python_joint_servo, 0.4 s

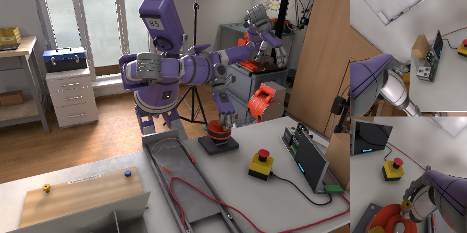R joints 149 7 -103 105 75 -85 109, 494 80 137, -1 1 -100, 99 -17 -1, 19, tips 16 29 124, 24 63 125, 6 62 125, -10 43 55. L joints 153 82 -63 119 89 -115 51, 380 372 335, 0 0 -100, -94 -34 0, 96, tips 15 12 123, 21 -106 124, 4 -106 125, -13 -107 122. Torso joints 295. Base. Camera 1212 -469 688, -79 35 -50, 41 91 -1
right.servo_j([2.597, 0.118, -1.795, 1.834, 1.317, -1.487, 1.902])
right.gripper.move(0.019)
right.move_thumb(0.016, 0.029, 0.124)
right.move_index(0.024, 0.063, 0.125)
right.move_middle(0.006, 0.062, 0.125)
right.move_ring(-0.010, 0.043, 0.055)
left.servo_j([2.671, 1.428, -1.092, 2.079, 1.559, -2.015, 0.888])
left.gripper.move(0.096)
left.move_thumb(0.015, 0.012, 0.123)
left.move_index(0.021, -0.106, 0.124)
left.move_middle(0.004, -0.106, 0.125)
left.move_ring(-0.013, -0.107, 0.122)
torso.move(0.295)
base.move(0.000, 0.000, 0.000)

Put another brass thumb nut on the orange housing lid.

right.servo_j([2.562, 0.049, -1.767, 1.753, 1.351, -1.641, 2.063])
right.gripper.move(0.021)
right.move_thumb(0.016, 0.027, 0.124)
right.move_index(0.024, 0.065, 0.126)
right.move_middle(0.006, 0.064, 0.125)
right.move_ring(-0.010, 0.043, 0.056)
left.servo_j([2.671, 1.426, -1.092, 2.080, 1.560, -2.015, 0.891])
